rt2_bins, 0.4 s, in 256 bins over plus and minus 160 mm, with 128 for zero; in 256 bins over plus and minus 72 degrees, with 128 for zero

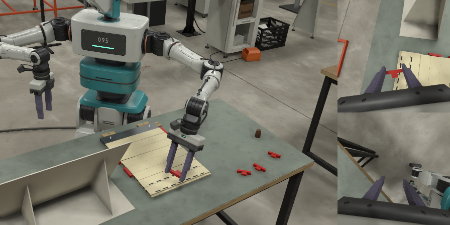R 358 -192 98, 0 0 -100, -100 2 0, 64. L 601 429 94, 27 -14 -95, -45 -89 0, 56. Base. Camera 1725 546 1006, -85 -12 -50, -19 98 8

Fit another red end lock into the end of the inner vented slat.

0 128 128 128 128 128 128 127 140 49 115 128 128 106 156 128 128 128
